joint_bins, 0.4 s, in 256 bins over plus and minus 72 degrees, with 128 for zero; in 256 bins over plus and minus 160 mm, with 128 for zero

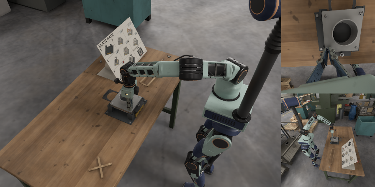R joints -68 59 -60 97 -120 -61 -24, 493 250 97, 1 1 -100, 20 -98 -1, 7. Torso joints 437. Base. Camera 6 1011 1140, 33 -61 -72, -88 -47 -1

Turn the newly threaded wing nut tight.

136 119 142 127 114 136 56 77 128 128 128 128
